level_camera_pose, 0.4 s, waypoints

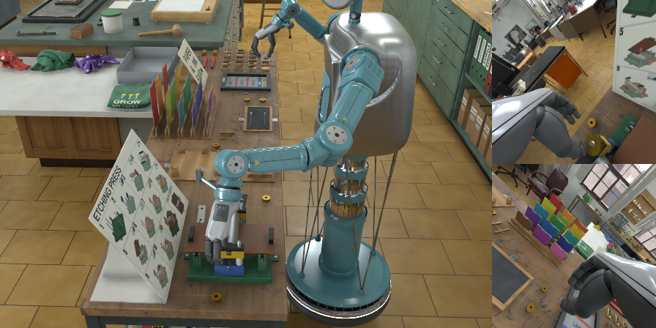R 77 738 2055, 0 100 0, -100 0 4, 27, tips 14 26 124, 21 68 125, 4 68 125. L -65 830 921, 3 99 10, 21 -11 97, 40, tips 8 -15 125, 24 -70 125, 6 -70 125. Base. Camera 949, 0 53 85, 100 0 0
R519685764500600500400500504027t500500500i500500500m500500500 L484708480503599510521489597040t500500500i500500500m500500500 B500500500

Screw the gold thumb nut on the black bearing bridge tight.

R519685764500600500400500505027 L479707486503599510521490597028t509487499
